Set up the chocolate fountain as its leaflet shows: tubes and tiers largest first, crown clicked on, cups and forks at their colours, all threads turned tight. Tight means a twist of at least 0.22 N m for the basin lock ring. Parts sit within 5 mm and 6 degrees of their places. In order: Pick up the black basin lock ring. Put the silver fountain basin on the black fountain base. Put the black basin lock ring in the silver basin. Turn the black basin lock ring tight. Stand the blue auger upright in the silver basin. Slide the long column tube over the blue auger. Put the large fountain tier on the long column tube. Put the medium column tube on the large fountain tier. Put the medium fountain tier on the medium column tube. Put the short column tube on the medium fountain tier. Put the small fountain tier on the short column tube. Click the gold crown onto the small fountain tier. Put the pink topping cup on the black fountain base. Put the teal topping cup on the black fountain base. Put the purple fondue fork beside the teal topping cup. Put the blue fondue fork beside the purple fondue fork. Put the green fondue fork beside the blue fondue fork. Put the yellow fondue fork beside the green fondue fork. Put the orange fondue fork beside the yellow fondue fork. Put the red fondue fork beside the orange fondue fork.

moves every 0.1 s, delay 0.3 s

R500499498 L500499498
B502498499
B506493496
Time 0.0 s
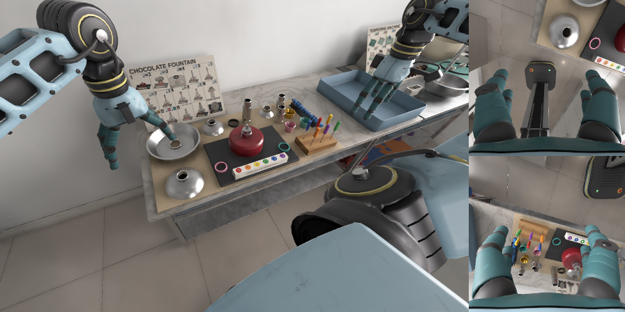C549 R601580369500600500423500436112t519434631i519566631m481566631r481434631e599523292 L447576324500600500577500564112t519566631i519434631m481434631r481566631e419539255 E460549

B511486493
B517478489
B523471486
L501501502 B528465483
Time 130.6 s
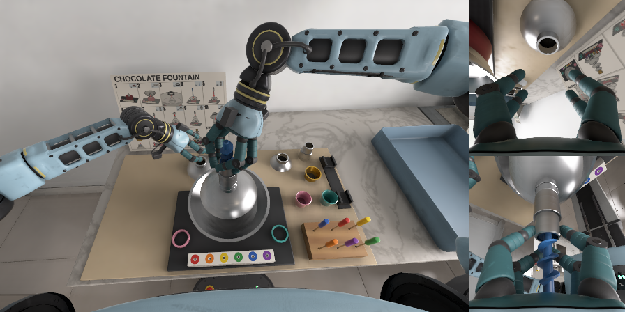C554 R493582304463583458574499432030t519478631i519524631m481507626r481493626e585531298 L468627351549582530447501585064t518541632i519460631m481460631r481540631e391571277 E497554

hold
hold
Rt500508498i500485495r500502499 L500507499
R501499499t500502500i500496499m500499500r500501500 L500514498
Rt500499500i500502500m500502500r500498500 L500519498500500501500
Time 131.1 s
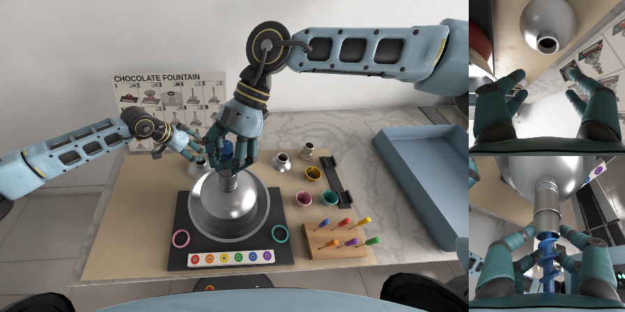C554 R493582303463583458574499432030t519478631i519524631m481507626r481493626e585530298 L468627351549582530447501585064t518541632i519460631m481460631r481540631e391570277 E497554

R501498500t500497500i500504500m500504500r500496500 L500519498
R504491503t500494500i500506500m500510501r500490501 L500513499
R508483507t500485500i500513500m500522504r500478504
R514476513t500491500i500508500m500522504r500479504
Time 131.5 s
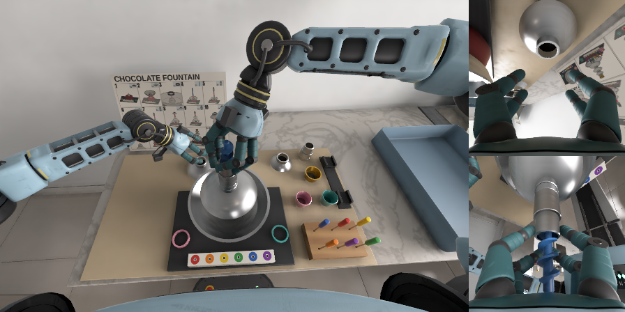C554 R493582304463583458574499432034t519476631i519526631m481508626r481492626e585530297 L468632351549582530447501585064t518541632i519460631m481460631r481540631e392572277 E497554

R519475518500502500500i500504500m500517503r500483503
R527486522500510500500m500510501r500490501
R535501526500520500500
R543516529500528500500
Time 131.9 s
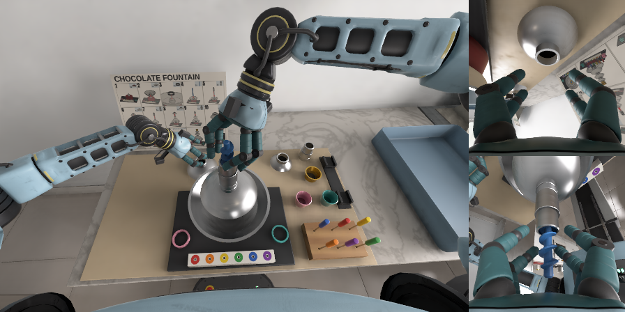C554 R496576307463583459573499432055t519464631i519536631m481527630r481473630e587529296 L468634351549582530447501585064t518541632i519460631m481460631r481540631e393573277 E497554

R548526531500533500500
R550531532500534500500
R550532533500535500500e536512471
R549533533501535500500r500499501e532513471
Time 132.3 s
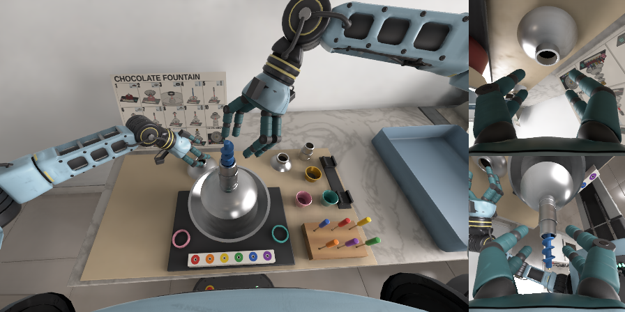C554 R508577316454583468556499417055t519465631i519536631m481534631r481466631e599532290 L468634351549582530447501585064t518541632i519460631m481460631r481540631e393573277 E497554

R549532533501535499500
R549533533501535499500
R549533533501535500500
R549533533501535500500
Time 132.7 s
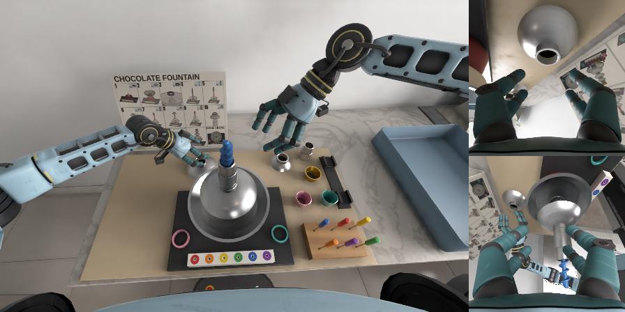C554 R524588328444582488519499402055t519465631i519536631m481534631r481465631e610537280 L468634351549582530447500585064t518541632i519460631m481460631r481540631e392573277 E497554

R549532533501535500500 L500500499
R548532533501535499500
R548533533501536499500
R547533533501536499500
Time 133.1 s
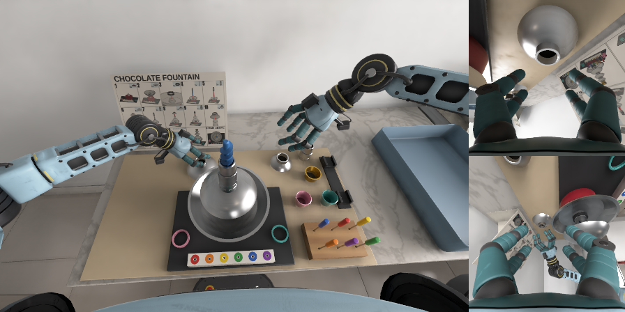C554 R540599340444582511480499402054t519465631i519536631m481534631r481465631e617542272 L468634351549582530447500585064t518541632i519460631m481460631r481540631e392573277 E497554

R547532533501535500500
R543529531501532500500
R539526528501529500500
R531521523501524499500e497506507
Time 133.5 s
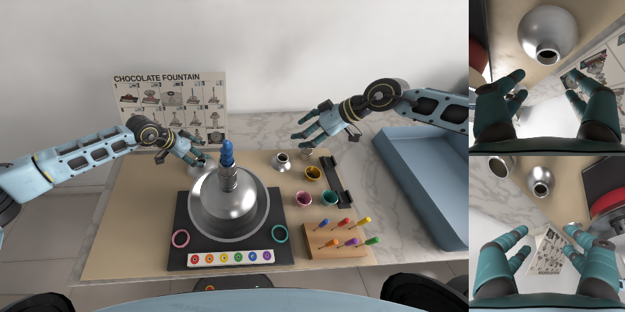C554 R556610351453582532443500418054t519465631i519536631m481534631r481465631e619545269 L468634351549582530447500585064t518541632i519460631m481460631r481540631e392573277 E497554

R524516517501519499500e498508505 L500499499501500500500
R514510510501512499500
R507504505
hold
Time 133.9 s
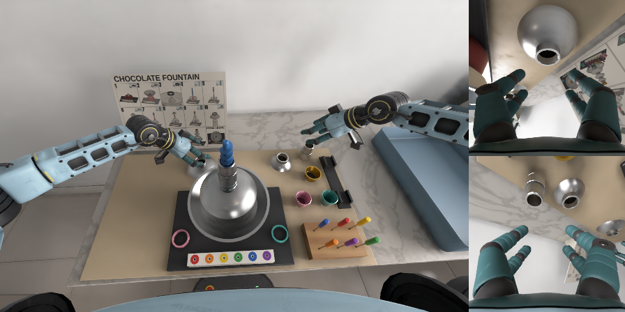C554 R569619361465582546420499440054t519465631i519536631m481534631r481465631e618547270 L468634351549582530447500585064t518541632i519460631m481460631r481540631e392573277 E497554

hold
hold
hold
hold
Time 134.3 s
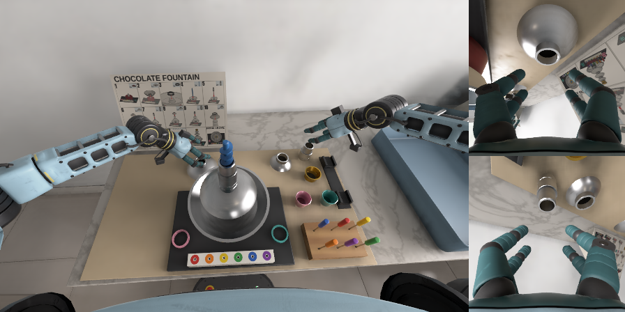C554 R572620363469582549415500447054t519465631i519536631m481534631r481465631e618548270 L468634351549582531447500585064t518541632i519460631m481460631r481540631e392573277 E497554

R498499499
hold
R498499499
hold
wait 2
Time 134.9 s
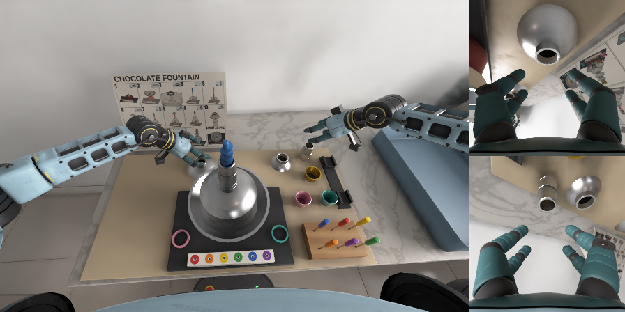C554 R572620363470582549415500447054t519465631i519536631m481534631r481465631e618548270 L468634351549582531447500585064t518541632i519460631m481460631r481540631e392573277 E497554

L500507500
L501514501
L502520501
L503522502
L504522502
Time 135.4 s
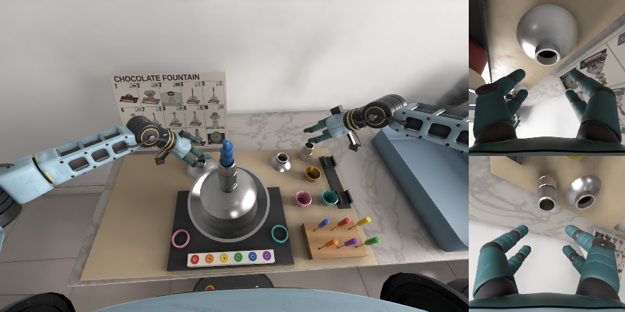C554 R572620363470582549415500447054t519465631i519536631m481534631r481465631e618548270 L468636352549582531447500585064t518541632i519460631m481460631r481540631e393574277 E497554

L504520501
L503514500
L501507500500499500500
L500502499
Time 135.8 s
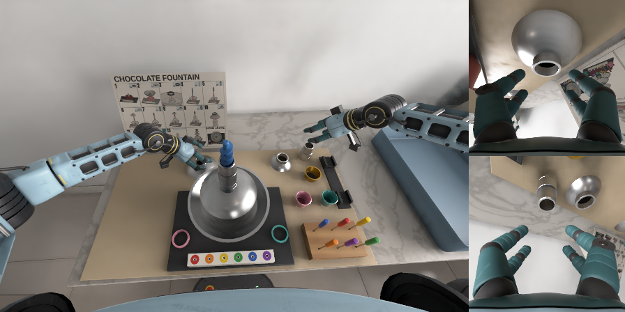C554 R572620363470582549415501447054t519465631i519536631m481534631r481465631e618548270 L469643352549582530447500585064t518541632i519460631m481460631r481540631e396577278 E497554

hold
hold
hold
Lt500489499i500512500m500512500r500488500
hold
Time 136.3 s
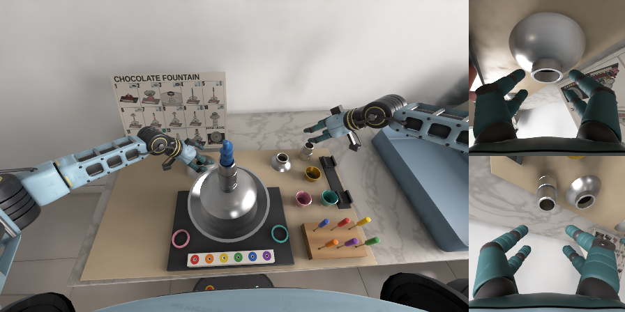C554 R572620363470582549415500447054t519465631i519536631m481534631r481465631e618548270 L470645353548582531446500584064t518541632i519460631m481460631r481540631e396578279 E497554

Lt500488500i500512500m500512500r500488500
Lt500488500i500512500m500512500r500489500
Lt500497499i500506499m500505499r500495499
Lt500493498i500513497m500510497r500490497
Lt500488496i500521493m500515494r500485494
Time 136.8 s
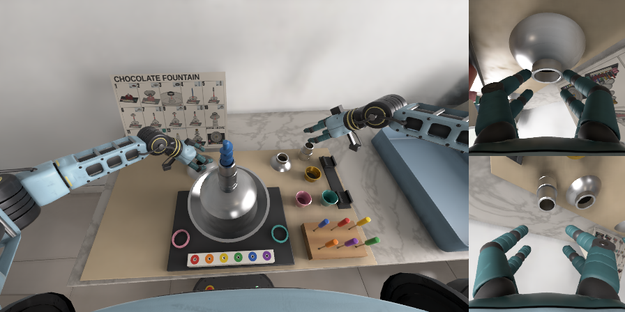C554 R572620363470582549415500447054t519465631i519536631m481534631r481465631e618548270 L470645353548582531446500584043t518530631i519470631m481472631r481528631e396578279 E497554

Li500520494m500513496
L500495499t500484496i500523493m500512496r500488496
L500486499m500506499r500494499
L500477499
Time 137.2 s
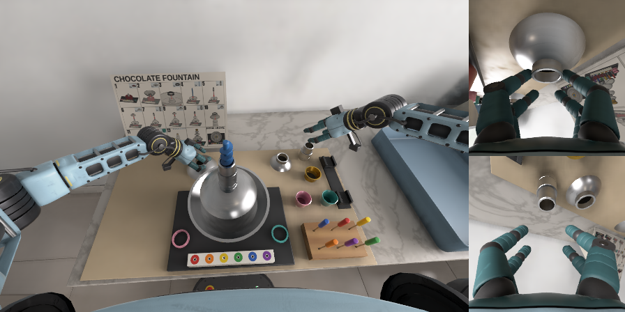C554 R572620363470582549415500447054t519465631i519536631m481534631r481465631e618548270 L470645353548582531446500584041t518529631i519472631m481485628r481515628e396578279 E497554

L500471498500501500500
L501464497500503500500
L502456496500504500500
L503447494500505500500
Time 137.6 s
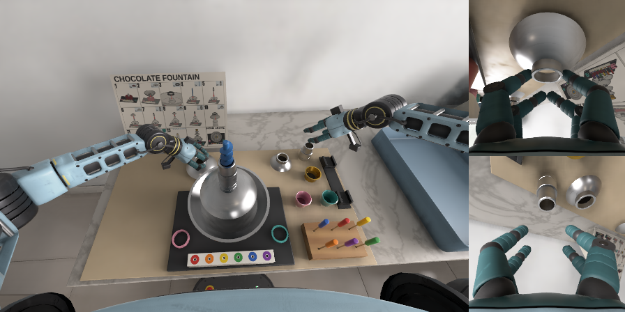C554 R572620363470582549416500447054t519465631i519536631m481534631r481465631e618548270 L470641352548582531446500584040t518528631i519472631m481492626r481508626e395576278 E497554

L504439492500506500500
L505434491500507500500e494474504
L506432491499508500500
L506430491499508500500
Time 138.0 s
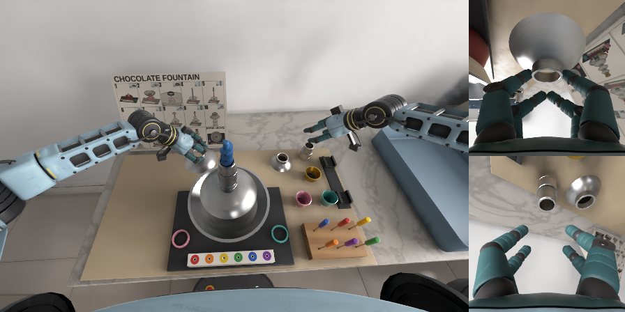C554 R572620363470582549415500447054t519465631i519536631m481534631r481465631e618548270 L471626351549582529450500586040t518528631i519472631m481492626r481508626e392570278 E497554

L506430491499508500500
L506430490500508500500
L506430488500508500500
L508430486500508500500
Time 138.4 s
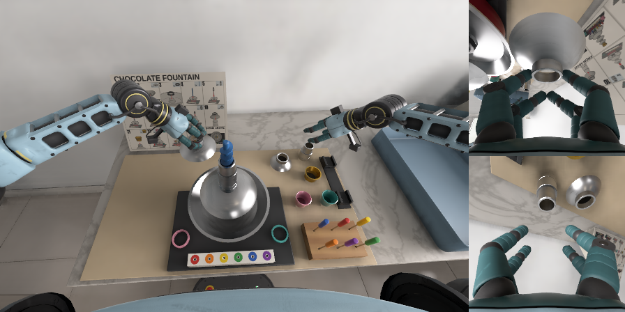C554 R572620363470582549415500447054t519465631i519536631m481534631r481465631e618548270 L473604349551582525457500590040t518528631i519472631m481492626r481508626e391562280 E497554

L510431484500508500500
L512433480500508500500
L515435476499508499500
L517438471499509499500
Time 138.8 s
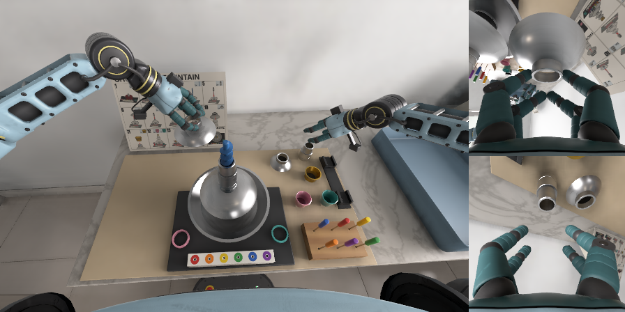C554 R572620363470582549415500447054t519465631i519536631m481534631r481465631e618548270 L475581345553582520465500594040t518528631i519472631m481492626r481508626e392554282 E497554

L520441467499509499500
L523445462500509500500
L526449458500509500500
L529457453500509500500e515475507
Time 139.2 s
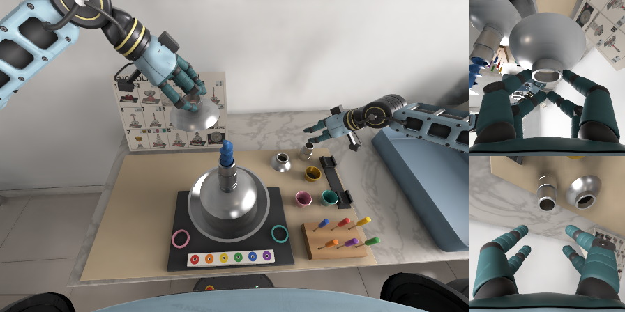C554 R572620363470582549415500447054t519465631i519536631m481534631r481465631e618548270 L480560337555582515473500596040t518528631i519472631m481492626r481508626e396546285 E497554

L531467449500509500500
L531484449500510499500
L527503454499510499500
L521517463499509499500
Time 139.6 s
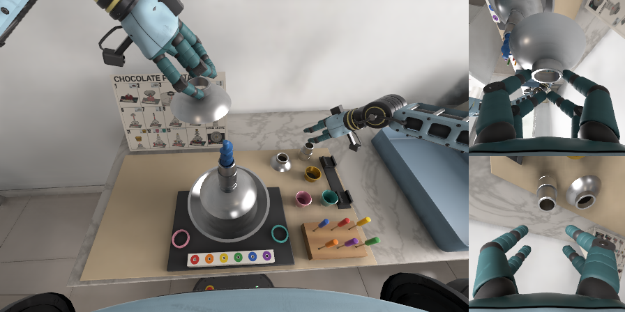C554 R572620363470582549415500447054t519465631i519536631m481534631r481465631e618548270 L488545324556582510483500598040t518528631i519472631m481492626r481508626e400538288 E497554

L515523473499507500500
L509521483499505500500
hold
L501505495
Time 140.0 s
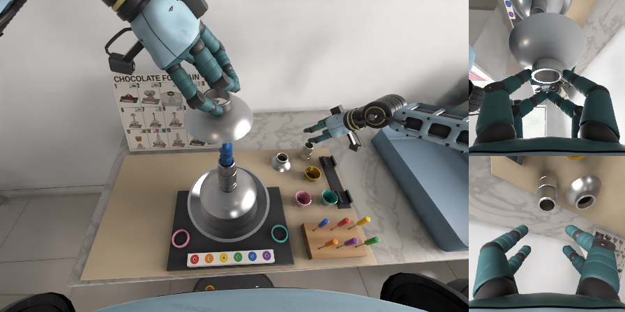C554 R572620363469582549415500447054t519465631i519536631m481534631r481465631e618548271 L497545309557582504493500600040t518528631i519472631m481492626r481508626e402538289 E497554

hold
hold
hold
hold
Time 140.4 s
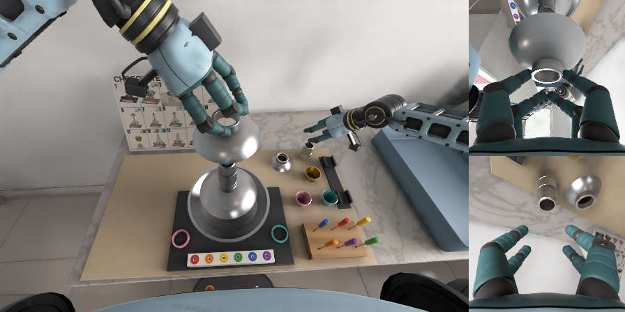C554 R572620363470582549415500447054t519465631i519536631m481534631r481465631e618548270 L499550306557582502496500600040t518528631i519472631m481492626r481508626e402540289 E497554

hold
hold
L498500499
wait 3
L498505498
L498512497
L498522497
L498531498
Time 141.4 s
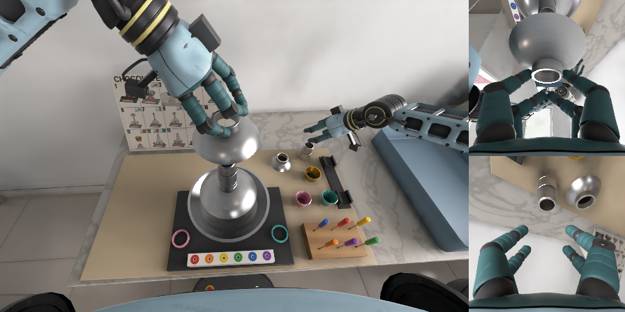C554 R572620363470582549415500447054t519465631i519536631m481534631r481465631e618548270 L499550306557582502496501600040t518528631i519472631m481492626r481508626e401540289 E497554

L498541499
L499547499
L499545498
L499537498
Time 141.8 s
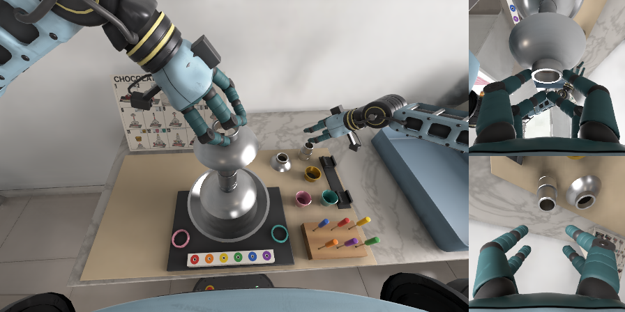C554 R572620363469582549416500447054t519465631i519536631m481534631r481465631e618548270 L499558306557582502496501600040t518528631i519472631m481492626r481508626e399545288 E497554

L499524498
hold
hold
hold
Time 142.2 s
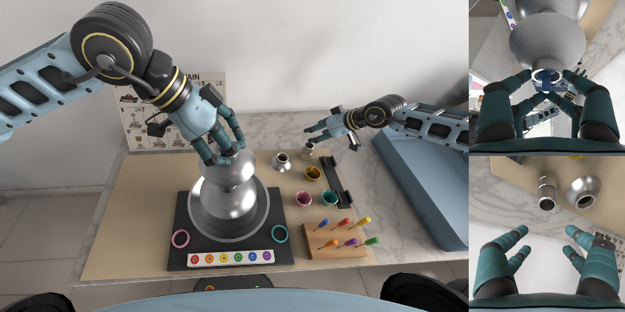C554 R572620363470582549416500447054t519465631i519536631m481534631r481465631e618548270 L499572306557582502496501600040t518528631i519472631m481492626r481508626e397551286 E497554

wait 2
L499501499
L498504499
L498506499
L498507499
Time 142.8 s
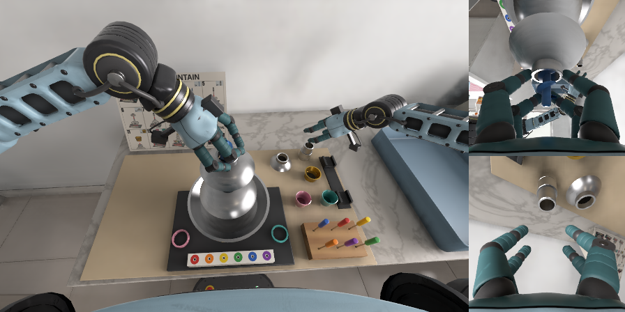C554 R572620363470582549415500447054t519465631i519536631m481534631r481465631e618548270 L499574306557582502496501600040t518528631i519472631m481492626r481508626e397552286 E497554

L499506499
L499506499
L499507499
L499507499
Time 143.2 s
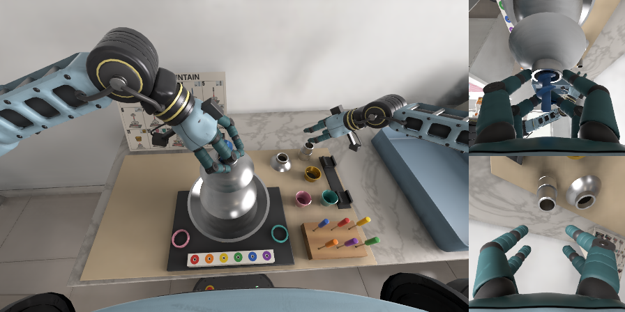C554 R572620363470582549415500447054t519465631i519536631m481534631r481465631e618548270 L498576306557582502496501600040t518528631i519472631m481492626r481508626e396553286 E497554

L499507499
L499507498
L499507498
L499507499
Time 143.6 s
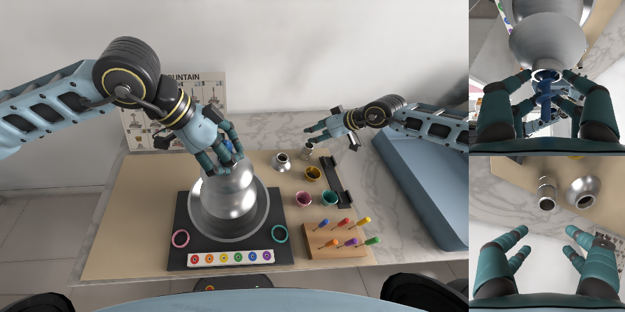C554 R572620363470582549415500447054t519465631i519536631m481534631r481465631e618548270 L498579306557582502496501600040t518528631i519472631m481492626r481508626e396554286 E497554

L499506499
L499506499
L499507498
L500507499
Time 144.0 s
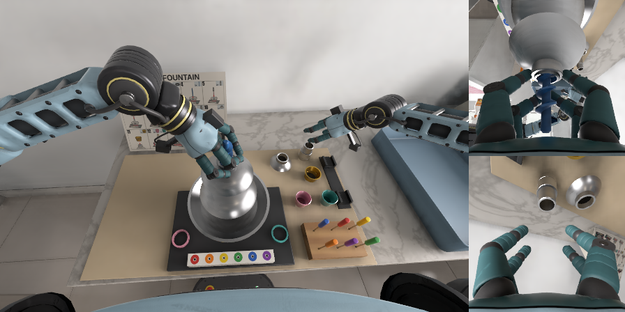C554 R572620363470582549415500447054t519465631i519536631m481534631r481465631e618548270 L498581306557582502496501600040t518528631i519472631m481492626r481508626e395555285 E497554

L499506499
L499504499500500501500
L499499499500500500500
hold
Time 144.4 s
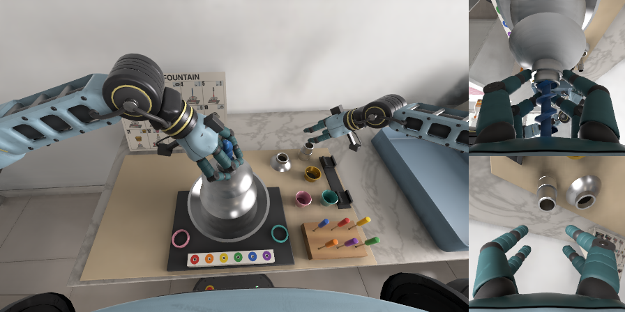C554 R572620363470582549415500447054t519465631i519536631m481534631r481465631e618548271 L498584306557582502496501600040t518528631i519472631m481492626r481508626e395556285 E497554

hold
hold
hold
hold
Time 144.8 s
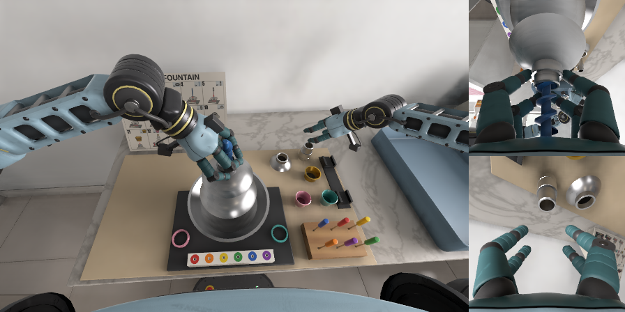C554 R572620363470582549415500447054t519465631i519536631m481534631r481465631e618548271 L498583306557582502496501600040t518528631i519472631m481492626r481508626e395556285 E497554

R499507499 Lt500492499i500513497
R500515499 L499499499t500499500i500501500
R500520499 Lt500502500i500498500m500498500r500502500
R500520499 L498498499t500504500i500496500m500496501r500504501
R499514499500500500500 L494491498t500509500i500492500m500484503r500516503
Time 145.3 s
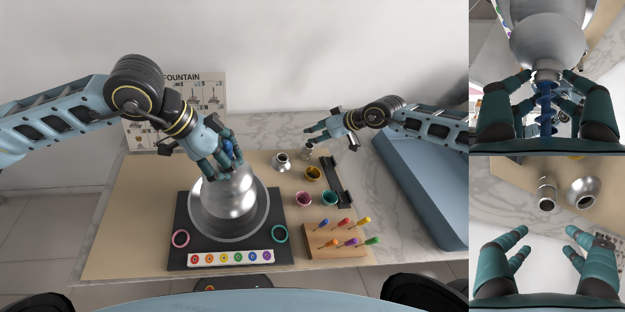C554 R572622363470582549415500447054t519465631i519536631m481534631r481465631e618549271 L498583306557582502496501600042t518529631i519471631m481492626r481508626e395556285 E497554

L488483498t500514500i500486499m500474504r500526504
L480476498t500508500i500491500m500475504r500525504
L473474497500500501500t500502500i500496500m500482502r500518502
L464481496500498503500m500490501r500510501
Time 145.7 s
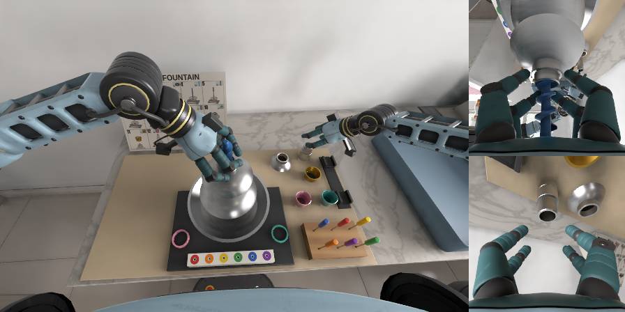C554 R572628363469582549416500446054t519465631i519536631m481534631r481465631e617550272 L497581306557582502496500600059t518538631i519463631m481480629r481520629e394555284 E497554

L455492494499495505500i500501500
L446504494499492507500m500497500r500503500
L439512495499490508500
L436517501499490509500
